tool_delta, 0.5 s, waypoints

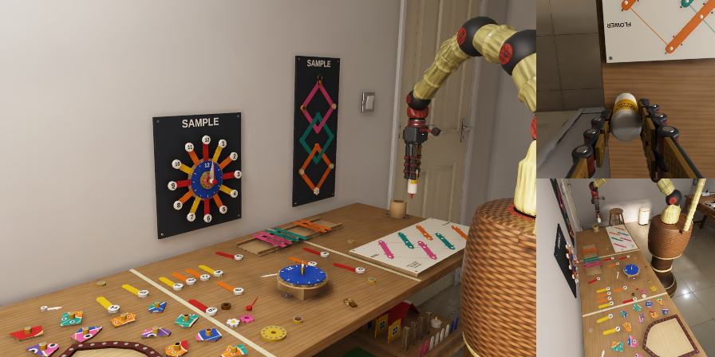R 556 345 1719, 1 100 0, -73 0 -69, 33. Base. Camera 527, 0 21 98, 100 -1 0

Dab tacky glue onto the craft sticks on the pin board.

R445498528500499500498 B500500500
